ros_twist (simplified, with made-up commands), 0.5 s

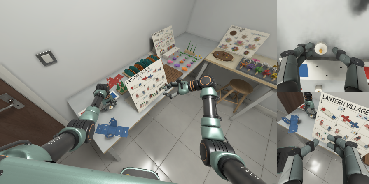R 602 -111 262, 20 76 -62, 98 -15 14, 22, tips 0 -20 145, 12 19 147, -12 19 146. L 573 307 25, 0 0 -100, -80 60 0, 51, tips 0 35 145, 12 -34 146, -12 -34 146. Base. Camera 131 10 795, 64 8 -77, 13 -99 0

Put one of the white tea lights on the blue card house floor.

right_twist: {linear: {x: 0.000, y: 0.000, z: 0.000}, angular: {x: 0.00, y: 0.00, z: 0.00}}
right_gripper: {position: 0.022}
right_thumb: {thumb_x: 0.000, thumb_y: 0.000, thumb_z: 0.000}
right_index: {index_x: 0.000, index_y: 0.000, index_z: 0.000}
right_middle: {middle_x: 0.000, middle_y: 0.000, middle_z: 0.000}
left_twist: {linear: {x: 0.001, y: 0.000, z: -0.010}, angular: {x: 0.00, y: 0.00, z: 0.00}}
left_gripper: {position: 0.034}
left_thumb: {thumb_x: 0.000, thumb_y: -0.025, thumb_z: 0.000}
left_index: {index_x: 0.000, index_y: 0.025, index_z: 0.000}
left_middle: {middle_x: 0.000, middle_y: 0.025, middle_z: 0.000}
cmd_vel: {linear: {x: 0.000, y: 0.000}, angular: {z: 0.000}}
